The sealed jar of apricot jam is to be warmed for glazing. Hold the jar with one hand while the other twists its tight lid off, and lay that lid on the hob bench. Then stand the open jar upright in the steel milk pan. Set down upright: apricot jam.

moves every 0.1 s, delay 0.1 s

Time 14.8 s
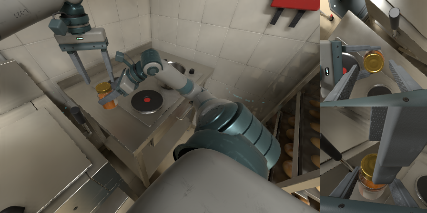C546 R435590354419559500500500600069e549607371 L439570353500600500402500482079e407520276

L499517499
L499521499
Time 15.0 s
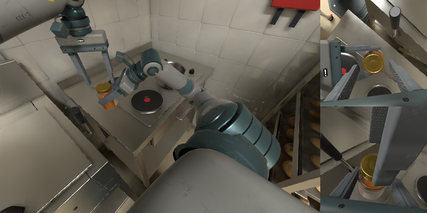C546 R435590354419559500500500600069e549607371 L439573353500600500402500482079e406522276

L499518499
L500512498
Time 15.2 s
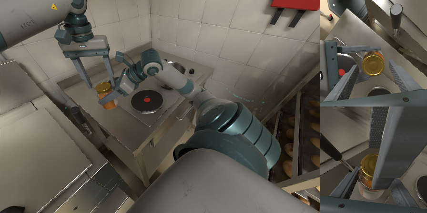C546 R435591354419559500500500600069e549607371 L439577354500600500402500482079e405524277

L501506498
R501497498
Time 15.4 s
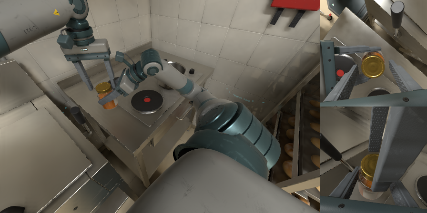C546 R435590354419559500500500600069e549607371 L439578354500600500402500482079e405525277

hold
L500499498500501500460
